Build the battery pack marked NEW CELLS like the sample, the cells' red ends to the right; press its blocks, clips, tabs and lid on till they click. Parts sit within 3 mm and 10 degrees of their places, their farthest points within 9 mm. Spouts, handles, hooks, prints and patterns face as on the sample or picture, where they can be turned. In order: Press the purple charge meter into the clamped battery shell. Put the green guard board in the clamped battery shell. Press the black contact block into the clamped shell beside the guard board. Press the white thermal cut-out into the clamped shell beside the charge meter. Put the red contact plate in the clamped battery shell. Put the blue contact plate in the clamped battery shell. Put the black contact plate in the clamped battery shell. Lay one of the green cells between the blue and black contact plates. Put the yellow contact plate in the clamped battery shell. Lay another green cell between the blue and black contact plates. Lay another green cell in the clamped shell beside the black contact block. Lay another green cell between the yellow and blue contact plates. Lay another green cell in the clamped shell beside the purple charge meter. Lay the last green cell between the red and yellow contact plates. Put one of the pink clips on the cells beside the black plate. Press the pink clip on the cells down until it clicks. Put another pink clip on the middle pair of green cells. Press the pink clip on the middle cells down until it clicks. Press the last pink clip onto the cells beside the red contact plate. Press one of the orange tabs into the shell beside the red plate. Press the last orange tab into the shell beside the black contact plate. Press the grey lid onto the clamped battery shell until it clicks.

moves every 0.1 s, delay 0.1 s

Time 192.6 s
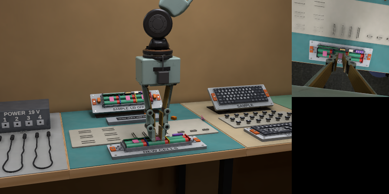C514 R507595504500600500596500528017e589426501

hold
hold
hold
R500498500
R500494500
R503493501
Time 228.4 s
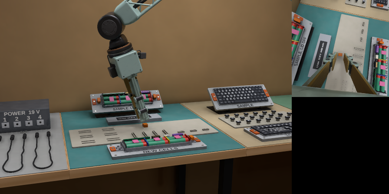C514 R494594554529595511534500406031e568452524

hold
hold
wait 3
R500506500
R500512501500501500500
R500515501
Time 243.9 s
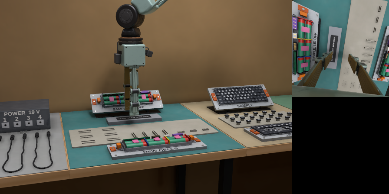C514 R485591573500600498528498404072e579443539

R503511522
R501511510
hold
hold
R500500499
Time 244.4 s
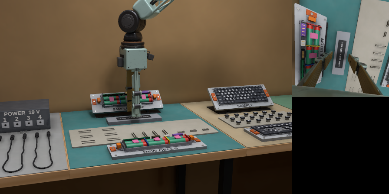C514 R485595577500600499528499404072e578446542

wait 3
R500500500
hold
hold
R500506500
R500512500
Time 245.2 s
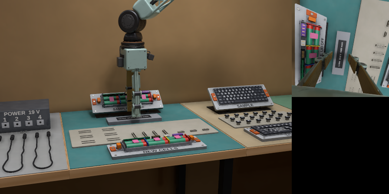C514 R486596577500600500528500404072e578446542

R500515500
R500512500
R500506500
R500502500
hold
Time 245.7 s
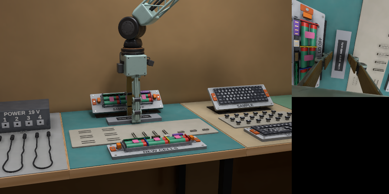C514 R486601577500600499528499404072e576448543

hold
R500500500501500500479
hold
hold
hold
hold
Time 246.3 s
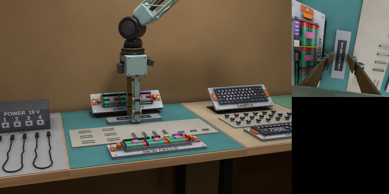C514 R486601577500600500528500404060e576448542

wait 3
R500494500
R501486498
R503476489
R506472478
R511477463
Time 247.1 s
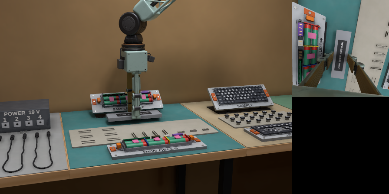C514 R486594574499600500528500404060e580442539

R514485452
R515494446499500499500
R515497445
R516500445
R516500445
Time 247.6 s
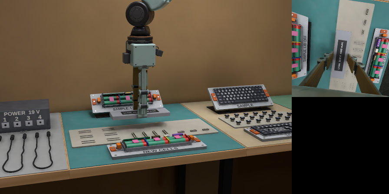C514 R495588545499600501528501404060e586431523

R515501446
R515500446
R515501447
R514502449
R512503456
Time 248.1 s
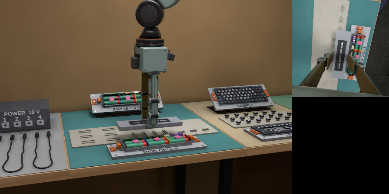C514 R502588519499600501528501404060e591424507

R509505466
R506507479
R503508490
hold
hold
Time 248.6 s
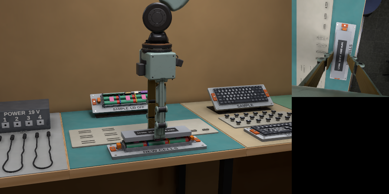C514 R506591506500600500528500404060e591424502

R500500500
hold
hold
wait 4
R499501500
R499503500
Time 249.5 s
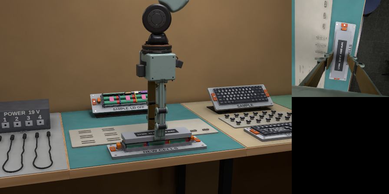C514 R506592506500600500528500404060e590424502

R499506500
R500507500
R500507500
R500507500
R500507500
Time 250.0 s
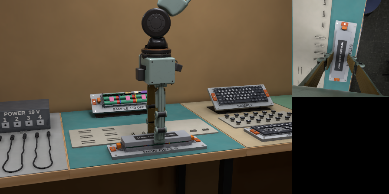C514 R506595506500600500528500404060e588426502

R500507500
hold
hold
R499503500
R499501500
R499500500
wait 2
R499500500500500501510
R499500500500500501509
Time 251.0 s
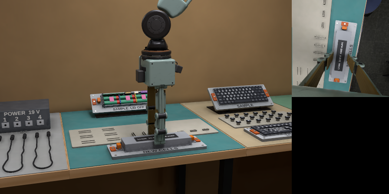C514 R506595506500600500528500404060e588426502

hold
R500500500499500500500
hold
hold
hold
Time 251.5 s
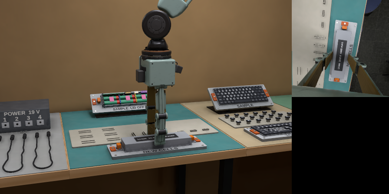C514 R506596506500600500528500404069e588426502

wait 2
R500494500
R500487500
R500475500
R500466500
R501458500
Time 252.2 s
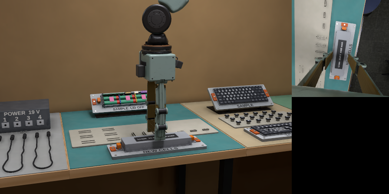C514 R506588506500600500528500404069e593422502

R500455500
R500460500
R500468500
R500479500
R500487500
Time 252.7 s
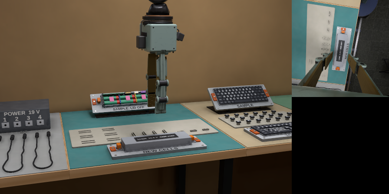C514 R506568506499600500528500404069e603414502

R500496500
R500499500
hold
hold
hold
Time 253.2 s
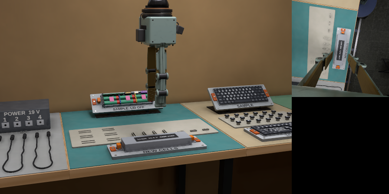C514 R506565506500600500528500404069e603414502

hold
hold
hold
hold
hold
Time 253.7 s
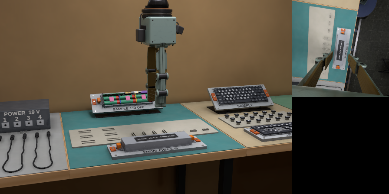C514 R506565506500600500528500404069e603414502

done
